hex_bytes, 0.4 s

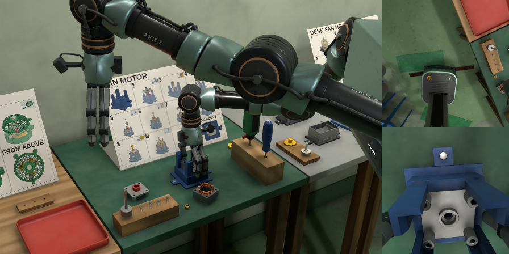R 15 922 1379, 3 100 -6, 52 -7 -85, 83, tips 0 -51 145, 12 50 146, -12 50 146. L -169 492 899, -3 100 2, -4 -2 100, 126, tips 0 75 145, 12 -74 147, -12 -74 147. Base. Camera 964, 1 49 87, 100 -1 0

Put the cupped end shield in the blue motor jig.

7F88057DB8008008005818008008008007F380B800800800800800800800800800000800800800800800800800800800800800800
